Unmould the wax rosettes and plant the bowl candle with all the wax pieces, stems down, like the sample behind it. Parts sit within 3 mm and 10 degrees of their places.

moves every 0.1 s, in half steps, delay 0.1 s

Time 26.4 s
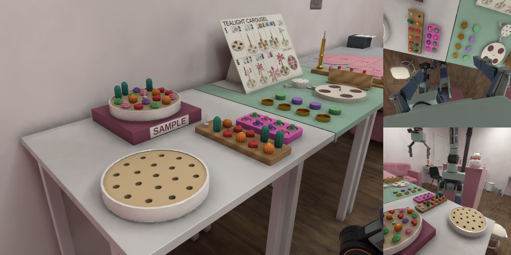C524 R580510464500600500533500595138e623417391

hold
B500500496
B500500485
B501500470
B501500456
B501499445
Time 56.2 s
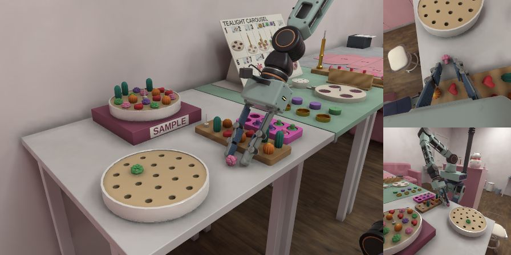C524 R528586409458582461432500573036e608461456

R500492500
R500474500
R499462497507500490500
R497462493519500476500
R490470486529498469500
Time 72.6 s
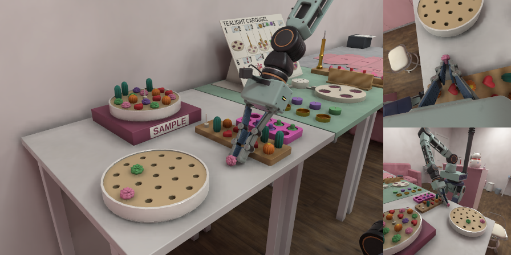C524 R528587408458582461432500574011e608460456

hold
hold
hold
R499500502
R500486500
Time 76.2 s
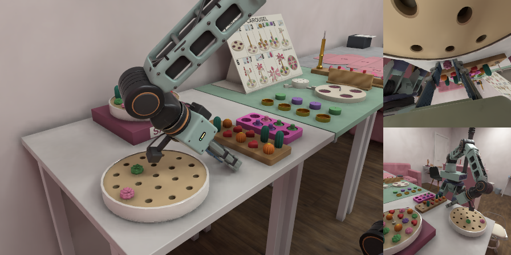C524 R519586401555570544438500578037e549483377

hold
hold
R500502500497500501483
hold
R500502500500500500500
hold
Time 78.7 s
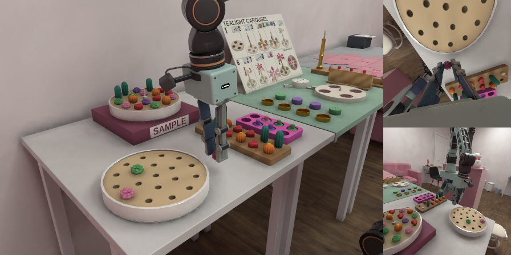C524 R512574393505600504444500583025e571444395

R481490478467506548500
R481494478470506547500
R481496478470506547500
R482498480474506545500
R482498483477506540500
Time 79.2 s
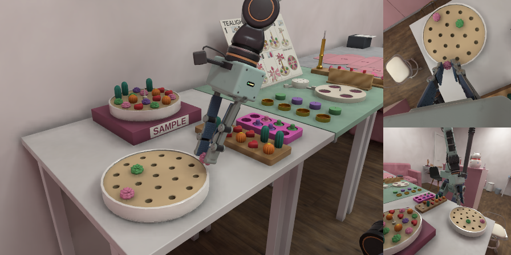C524 R508572387466592480449500586025e585439417

R486502485481504531500
R488504489486502524500
R493504493490502515500
R496504495494500508500
hold
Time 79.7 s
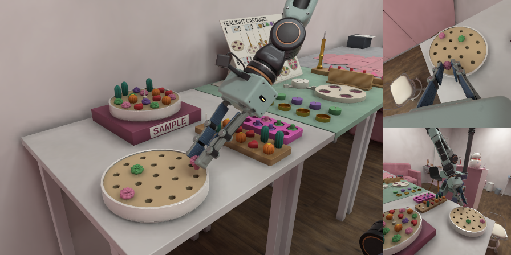C524 R505573383439572467453500588025e589453440

hold
hold
hold
hold
R502512501499502502500
R502522501
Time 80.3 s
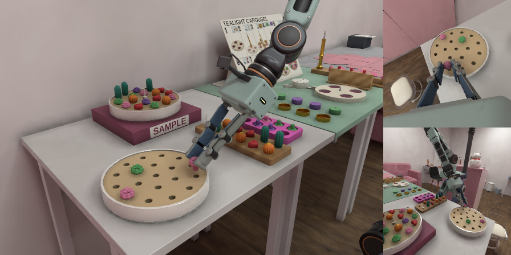C524 R504573383438571466453500588025e590455441

R501522498
R500516500
R500512500
R500508500
R500506500
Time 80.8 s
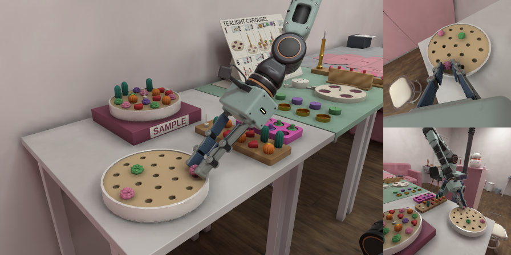C524 R505578383437570466453500588025e587459443

R500506500
hold
hold
R500502500500500500510
R500502500500500500506
hold
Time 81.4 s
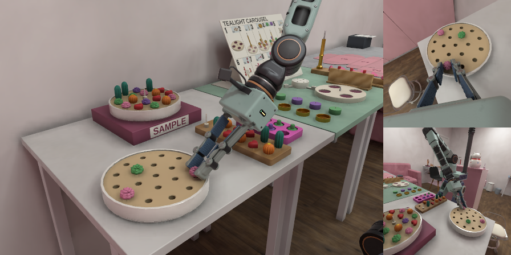C524 R505579383437570467453500588026e587460443

hold
R500498500
R500484500
R502468504502500497500
R514460519509494487500
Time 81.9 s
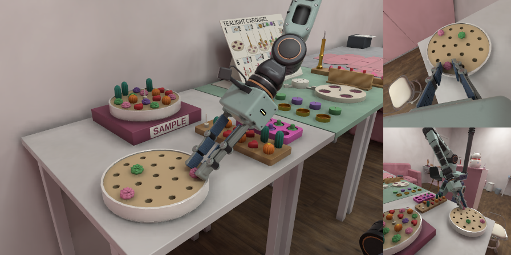C524 R505578383437570467453500588031e587459443

R527460535515488474500
R538466550522482464500
R546474558525480459500
R546482560529480457500
R548488561532480456500
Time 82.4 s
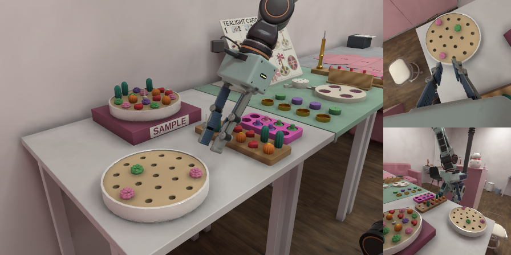C524 R512568394460588473443499582031e594439428

R548492561534480458500
R548494561535480459500
R548498561539480461500
R549502560539480464500
R549504560539480464500
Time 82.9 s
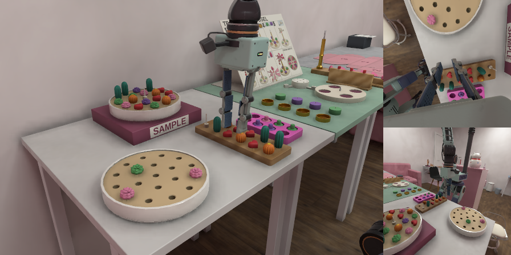C524 R525565410499600499428500570031e589434412

R549506560541480465500
R550510558544478467500
R554512559546478468500
R554514559546480471500
R552518559545480473500
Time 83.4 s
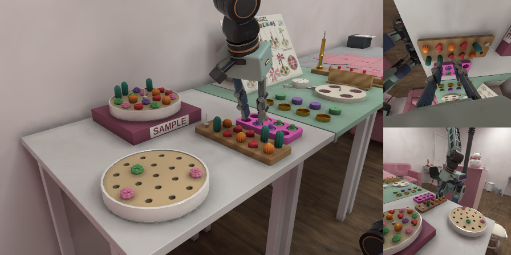C524 R537567424523591534417500556031e578438401

R546520553541482475500
R540522544538484480500
R532522534529486486500
R526522525521488490500
R518518517514494493500
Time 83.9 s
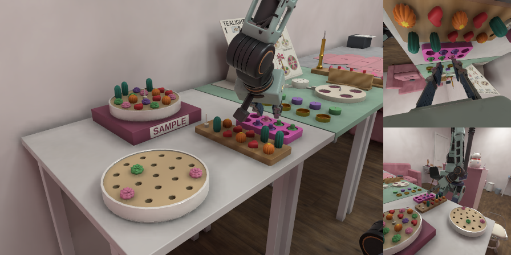C524 R550572439532564570409500541031e566448391

R507514507
R501508503503498499500
hold
R501500498
hold
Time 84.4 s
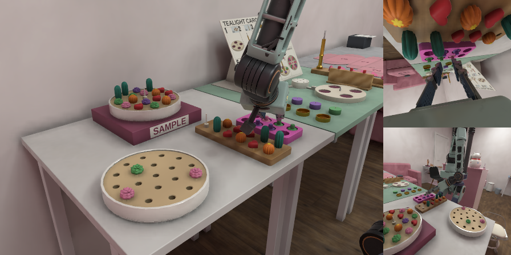C524 R552574442531557576407500538031e563453389

hold
R503512499500500500490
R504522501
R502524501
R500522500
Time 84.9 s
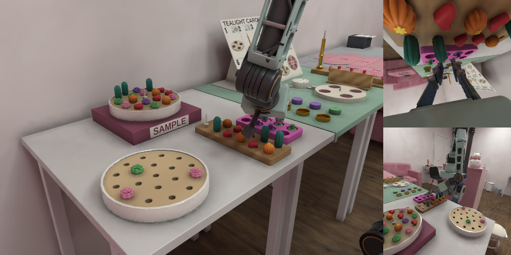C524 R553577442531557576407500538021e562455388

R500518500
R500510500
R500504500
hold
hold
R500500500498500499487
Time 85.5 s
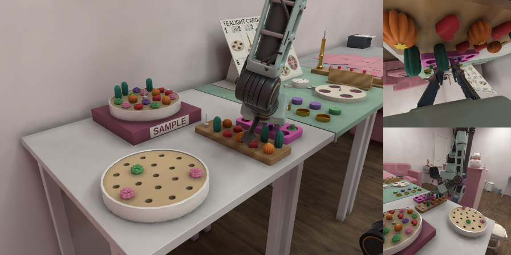C524 R553581442531557576407500538021e560458388

hold
hold
hold
hold
hold
R500500500502500501497
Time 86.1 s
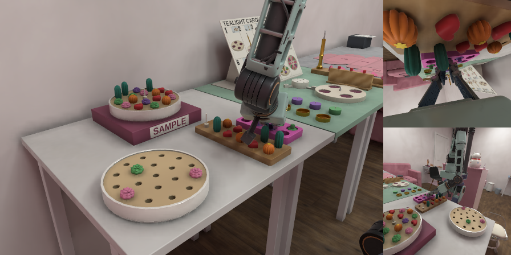C524 R553581442531558575407501538011e560458389

R500500500502500501497
R500500500500500500497
R502500501500500500497
R500500500500500500497
R500490500500500500497
R500474500500500500497
R496456495493502503497
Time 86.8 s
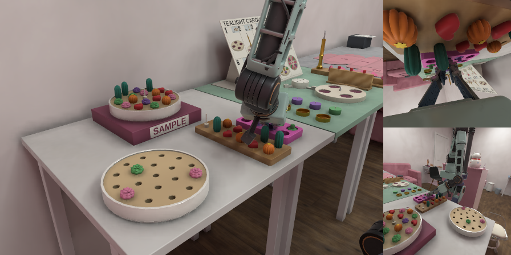C524 R553581442531557576407500538011e560457388

R486442485481506506497
R478444475468510515497
R474460468458514520497
R470476463453516523504
R467488460450516527500
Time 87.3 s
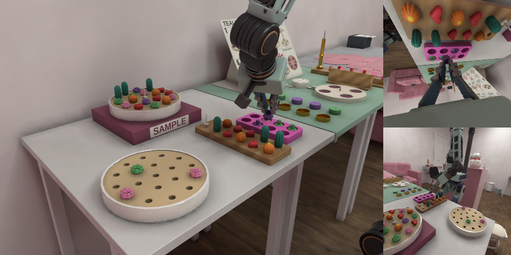C524 R550568438529572563410500543011e575440395

R465498459451516530500
R467504460451516530500
R467510460453516531500
R467516460453516533500
R469520460452516535500
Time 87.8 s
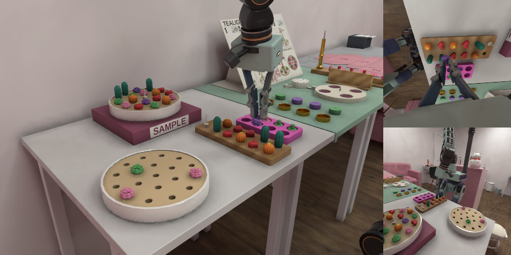C524 R540567425511598516418500557011e590432409

R469524460454516536500
R469530460455516537500
R469538460457516538500
R473544462460514538500
R475550466465514537500
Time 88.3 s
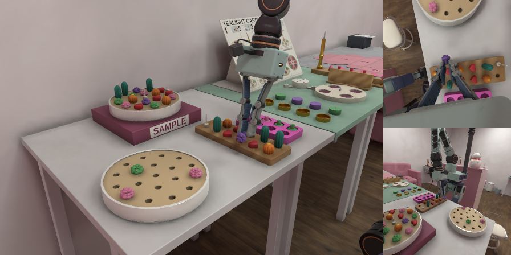C524 R532574414478595476427500568011e601439433

R481548475474512528500
R490542483485506514500
R496532492494502505500
R499518497
R500508500
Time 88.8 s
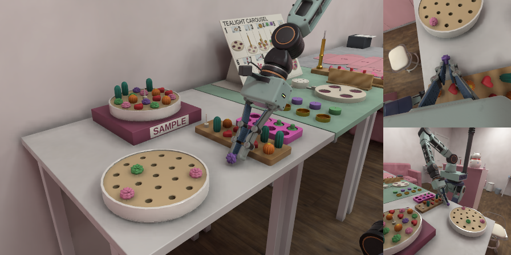C524 R528586408458582461432500573011e608460456

hold
R500502500
hold
hold
R500502500500500500526
hold
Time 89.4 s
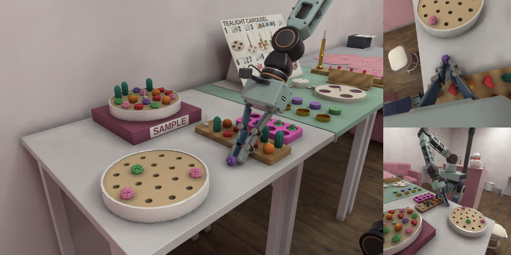C524 R528587408458582461432500573011e608461456

hold
hold
hold
hold
R500492500
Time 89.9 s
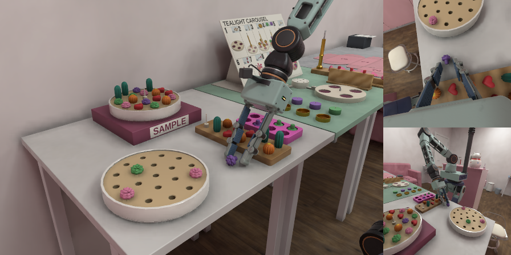C524 R528586408458582461432500573036e608461456

R500474500
R498462496507500493500
R497462493519500479500
R492472487527500468500e411400360
R490478486533500462500e409424349
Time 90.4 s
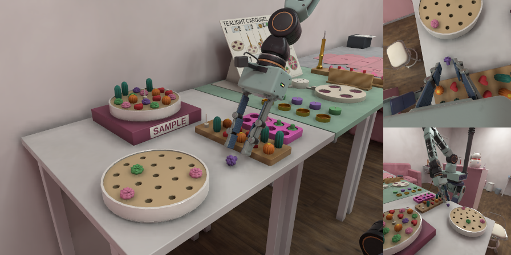C524 R527579408466589469432500573037e604449446

R488482489536500461500e417452359
R488488489538500458500e420480373
R488492489540500455500
R486496488543500454500
R488498489543500454500
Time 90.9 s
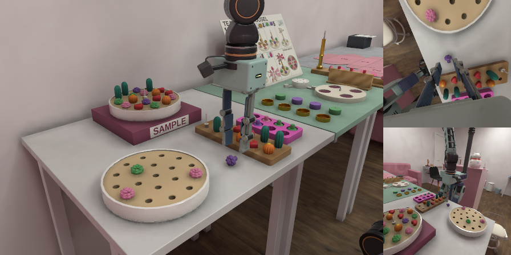C524 R525575405499600498432501574037e582439410

R488502489543500454500
R488506489542498456500
R490510490538498458500
R493512493535500463500
R495514494526500472500
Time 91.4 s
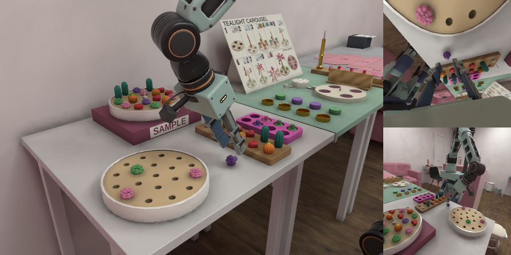C524 R521576402541583537432501574037e560458388

R498514496519500479500
R498512499512500486500
R500510500506498495500
R500506500
R500502500500500500500
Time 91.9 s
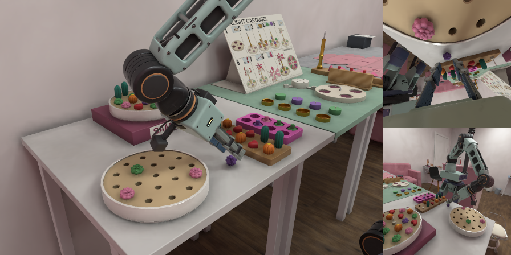C524 R520578401552571548432500573037e552475380

hold
hold
hold
R496512502500504500500
R494522505500508500500
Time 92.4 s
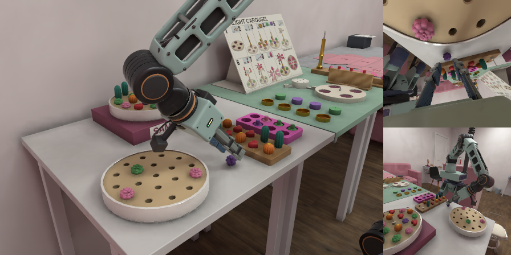C524 R520579401552571547433500574037e551475380

R497528505
R499524502500504500500
R498520499
R499514502
R500508500
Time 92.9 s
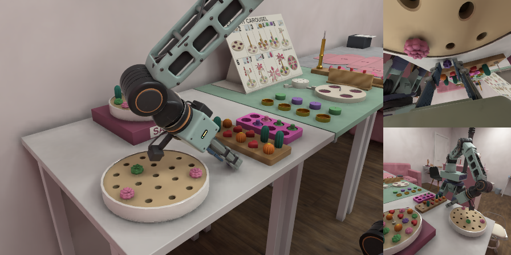C524 R519585402555571545436501577037e549482381

R500504500
hold
R500502500
hold
hold
R500502500500500500483
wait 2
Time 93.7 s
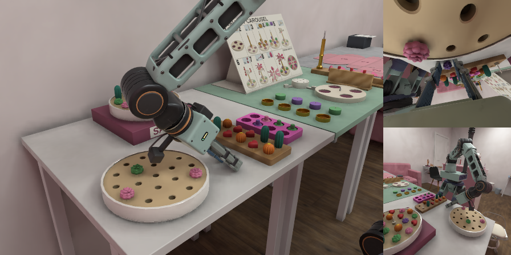C524 R519586402554571545436500577036e549482380

hold
hold
hold
R500502500500500500494
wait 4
R495486497497500505500
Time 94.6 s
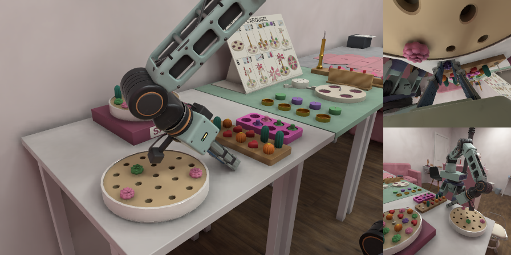C524 R519586402554571545436500577025e549482380

R491470492492498509500
R481460485484498520500
R471460478475500529500
R464462471468500536500
R460466466465498541500
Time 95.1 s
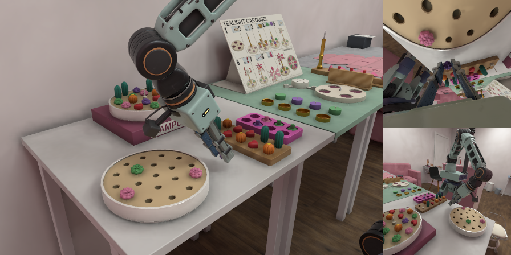C524 R514578398540585534435500576025e554468384

R459470465464498543500
R458474466461498543500
R458478466461500543500
R458482466461500543500
R459488465461498543500
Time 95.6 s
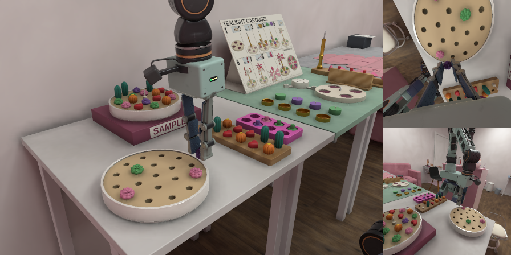C524 R503571388501600501434500575025e569447398

R458492466461498543500
R458494469461498543500
R459500467462498542500
R461502471464498539500
R465506474468498534500
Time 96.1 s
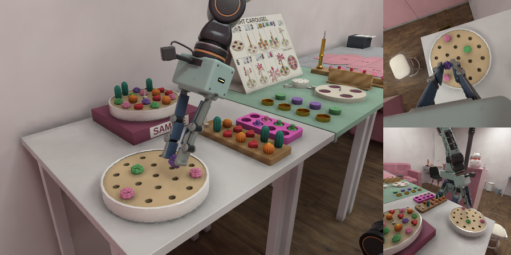C524 R492569379464587467432500574025e578447420

R472510481474500528500
R478516485481500521500
R487516491488500514500
R493514496494500505500
hold
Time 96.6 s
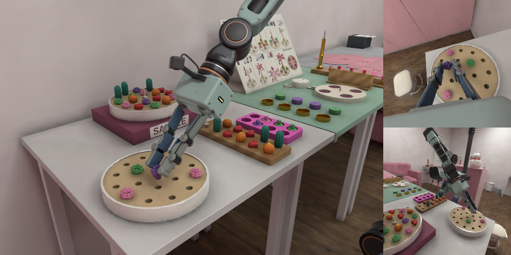C524 R486572374448571452432500573025e580465441

hold
hold
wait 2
R500512500499498502500
R500522500
R500522500
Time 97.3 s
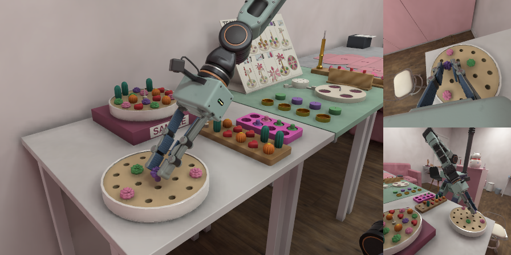C524 R486574374448571452431500573025e580468443

R500516500
R500512500
R500510500
R500508500
R500508500
